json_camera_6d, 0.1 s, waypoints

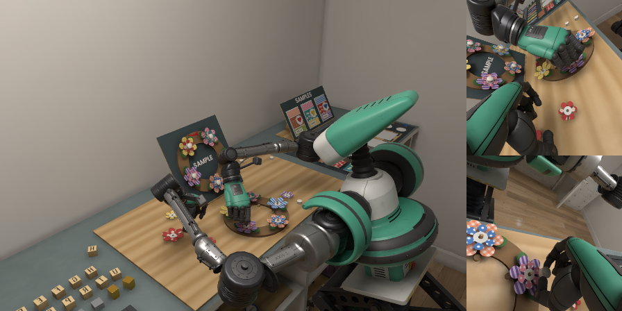R 31 219 1271, 2 89 45, 31 42 -85, 7, tips 17 30 106, 18 61 108, 6 44 71, -10 41 62, -21 39 57. L -116 217 1196, 3 89 46, -45 42 -78, 29, tips 16 -17 107, 16 -77 107, 7 -44 74, -10 -40 66, -21 -40 59. Base. Camera 829, -2 -89 -45
{"right": {"position": [0.031, 0.219, 1.271], "rotation": [0.950, -0.160, 0.269, 0.312, 0.424, -0.850], "gripper": 0.007, "thumb": [0.017, 0.030, 0.106], "index": [0.018, 0.061, 0.108], "middle": [0.006, 0.044, 0.071], "ring": [-0.010, 0.041, 0.062], "little": [-0.021, 0.039, 0.057]}, "left": {"position": [-0.116, 0.217, 1.196], "rotation": [0.892, 0.187, -0.412, -0.452, 0.424, -0.785], "gripper": 0.029, "thumb": [0.016, -0.017, 0.107], "index": [0.016, -0.077, 0.107], "middle": [0.007, -0.044, 0.074], "ring": [-0.010, -0.040, 0.066], "little": [-0.021, -0.040, 0.059]}, "base": [0.000, 0.000, 0.000]}

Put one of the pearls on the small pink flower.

{"right": {"position": [0.034, 0.220, 1.273], "rotation": [0.954, -0.154, 0.259, 0.301, 0.422, -0.855], "gripper": 0.005, "thumb": [0.018, 0.032, 0.106], "index": [0.018, 0.059, 0.107], "middle": [0.006, 0.044, 0.070], "ring": [-0.010, 0.040, 0.063], "little": [-0.021, 0.040, 0.056]}, "left": {"position": [-0.116, 0.217, 1.196], "rotation": [0.891, 0.190, -0.413, -0.454, 0.422, -0.785], "gripper": 0.029, "thumb": [0.016, -0.017, 0.107], "index": [0.016, -0.077, 0.107], "middle": [0.007, -0.044, 0.074], "ring": [-0.010, -0.041, 0.066], "little": [-0.021, -0.040, 0.058]}, "base": [0.000, 0.000, 0.000]}
